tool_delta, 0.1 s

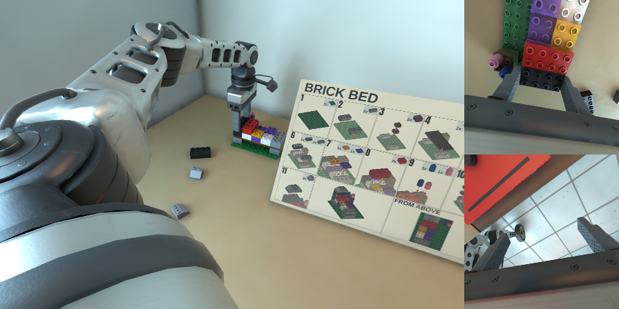R 583 285 -320, 0 100 0, 58 0 -81, 110. L 31 398 631, 0 100 0, -45 0 -89, 62. Base. Head 54 40. Camera 468, 0 65 76, 100 0 0

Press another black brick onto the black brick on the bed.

R500500499 L500500500500500500490 B500500500
